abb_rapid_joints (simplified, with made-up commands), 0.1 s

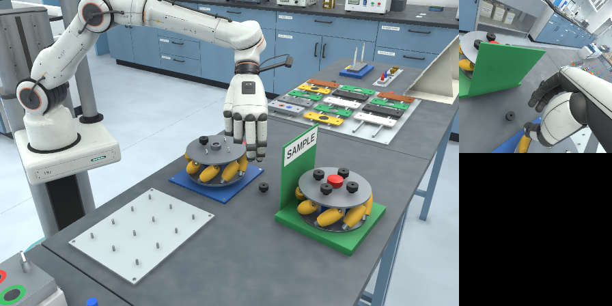R joints -46 39 65 -65 86 66, 647 417 115, 2 -2 -100, 83 -55 3, 34, tips 21 39 177, 33 94 178, 9 94 178, -14 57 94, -30 55 84. Torso joints 464. Camera 1399 -117 616, -75 45 -48, 53 85 -2
MoveAbsJ [-46.0,39.2,65.2,-65.1,86.3,65.6], v10, fine, tool0;
g_MoveTo 33.8;
Set_thumb [20.9,39.0,176.5];
Set_index [33.5,94.3,178.1];
Set_middle [9.4,93.9,178.2];
Set_ring [-13.9,56.6,94.1];
Set_little [-30.0,55.2,84.3];
Set_torso [463.7];

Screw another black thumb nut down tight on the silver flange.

MoveAbsJ [-44.7,39.4,69.4,-61.5,73.3,65.6], v200, fine, tool0;
g_MoveTo 33.9;
Set_thumb [20.7,39.7,176.5];
Set_index [33.5,94.6,178.0];
Set_middle [9.4,93.5,178.2];
Set_ring [-14.0,56.6,94.2];
Set_little [-30.1,55.4,83.9];
